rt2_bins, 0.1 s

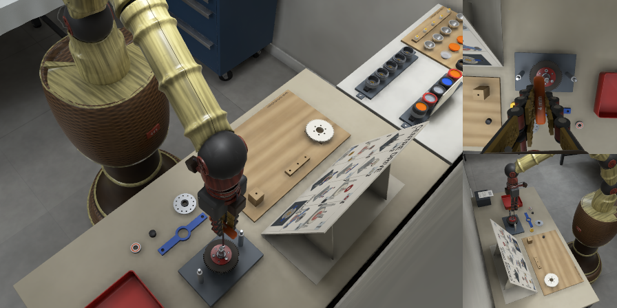R 670 -214 203, 0 -1 -100, -7 -100 0, 14. Base. Camera 908 -507 1039, -34 45 -83, 79 61 1

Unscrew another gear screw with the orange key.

0 128 128 127 128 129 85 255 128 128 128
